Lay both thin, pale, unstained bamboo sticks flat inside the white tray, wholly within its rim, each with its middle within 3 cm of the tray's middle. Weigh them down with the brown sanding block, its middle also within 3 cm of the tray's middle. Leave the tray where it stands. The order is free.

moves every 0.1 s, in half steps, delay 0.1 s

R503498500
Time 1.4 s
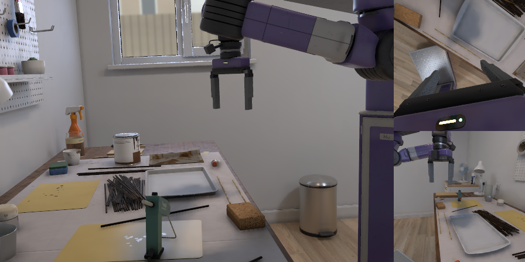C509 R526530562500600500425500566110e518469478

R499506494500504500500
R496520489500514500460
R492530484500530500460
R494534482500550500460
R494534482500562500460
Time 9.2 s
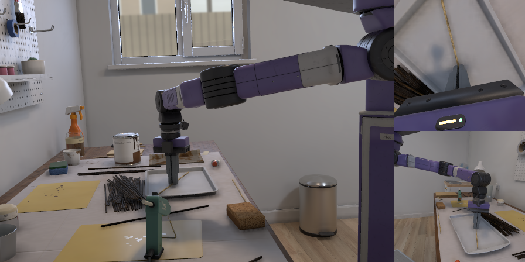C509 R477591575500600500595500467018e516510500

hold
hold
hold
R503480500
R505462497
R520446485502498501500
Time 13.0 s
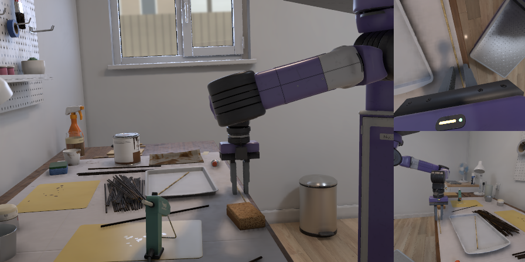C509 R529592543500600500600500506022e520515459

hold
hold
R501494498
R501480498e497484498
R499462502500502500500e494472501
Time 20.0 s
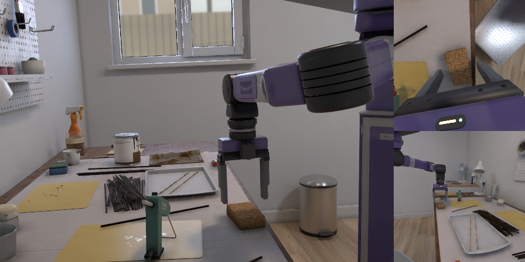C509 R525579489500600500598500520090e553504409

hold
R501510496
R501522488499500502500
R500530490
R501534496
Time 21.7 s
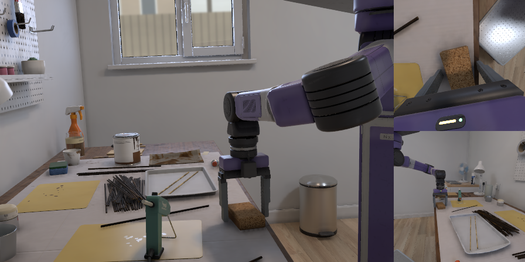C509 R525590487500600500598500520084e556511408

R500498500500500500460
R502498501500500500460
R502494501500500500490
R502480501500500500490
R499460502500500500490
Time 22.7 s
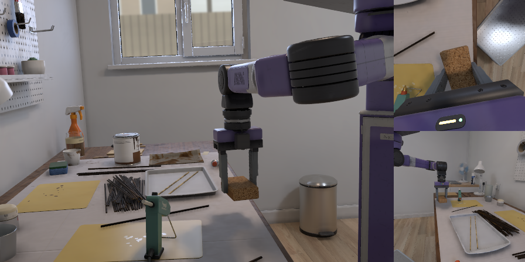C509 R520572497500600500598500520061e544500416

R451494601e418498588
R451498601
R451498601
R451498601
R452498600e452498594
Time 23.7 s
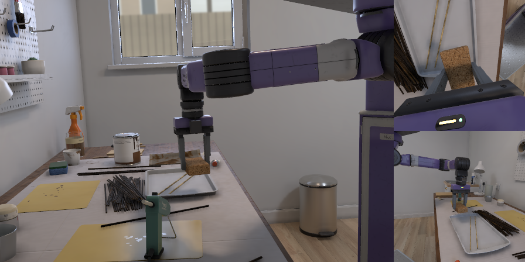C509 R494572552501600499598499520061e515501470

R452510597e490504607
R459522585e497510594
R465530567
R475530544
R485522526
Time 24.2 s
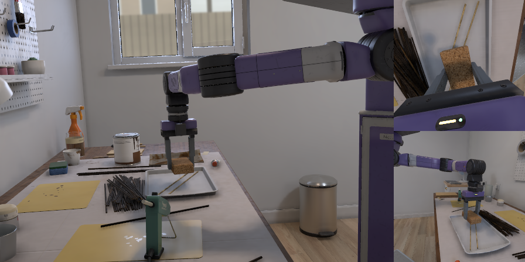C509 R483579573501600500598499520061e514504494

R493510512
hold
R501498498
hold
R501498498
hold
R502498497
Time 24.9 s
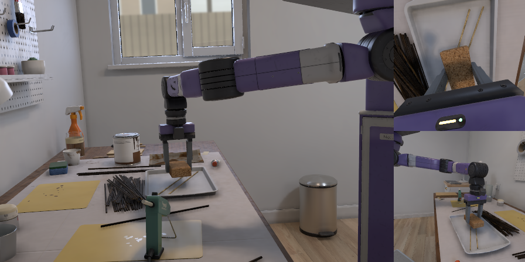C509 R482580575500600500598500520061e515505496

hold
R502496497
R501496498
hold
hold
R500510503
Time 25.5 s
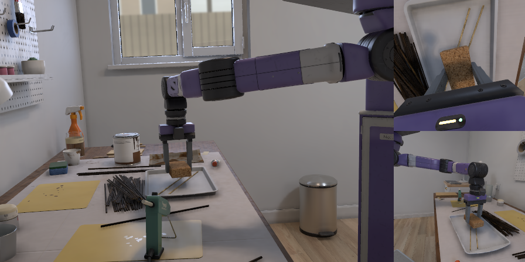C509 R482580574500600500598500520061e515505496

R499524507
R499528507
R499522504
R500516500
R503510500
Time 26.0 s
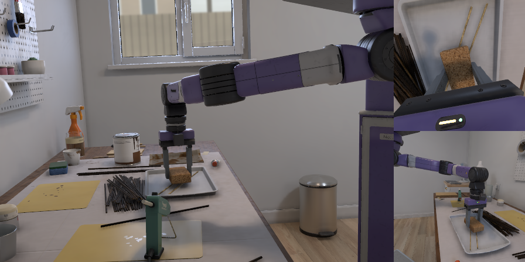C509 R482587576500600500598500520061e515509498

hold
R500500500502500501524
hold
hold
hold
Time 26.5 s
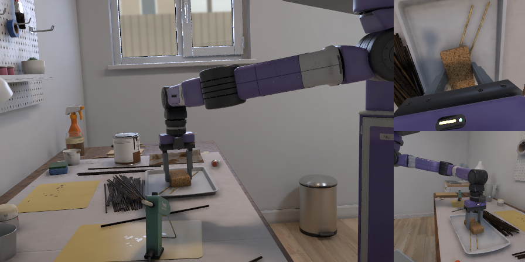C509 R482588576500600500598500520083e516510498

hold
hold
R503480500
R503458500e496474499
R501430498e494458498
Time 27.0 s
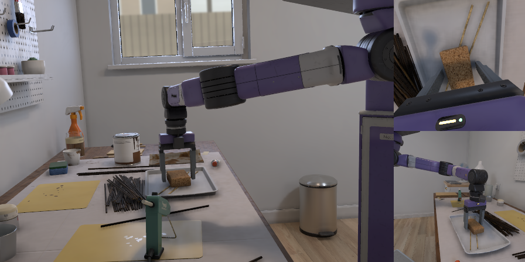C509 R482586576500600501598500520085e515507497

R503410500e494448498
R503396500
R501392498
R501398498
R502414501
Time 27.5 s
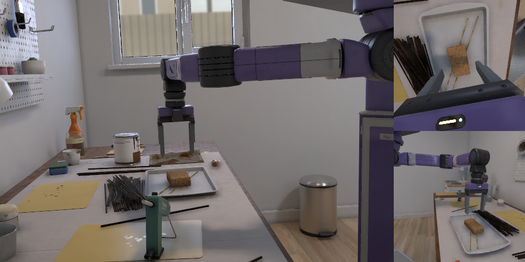C509 R482560576499600501598501520085e514494496

R502436501e502460507
R501456498
R501476498
hold
hold
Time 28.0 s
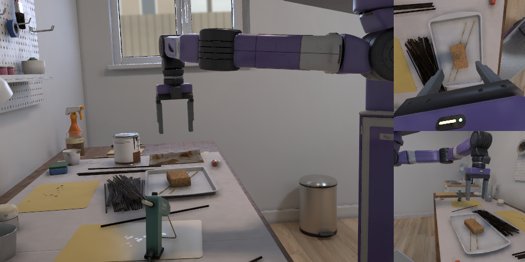C509 R482548576500600501598500520085e515488497

hold
hold
hold
hold
hold
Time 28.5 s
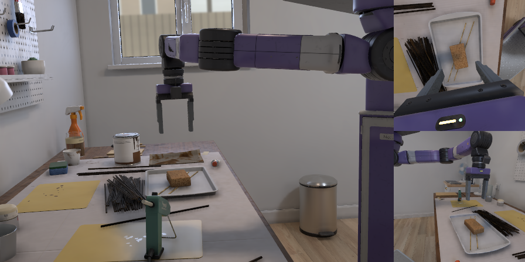C509 R482548576500600500598500520085e515488497

hold
hold
hold
hold
hold
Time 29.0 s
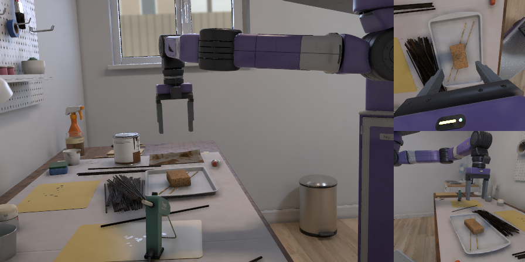C509 R482548576500600500598500520085e515488497

done
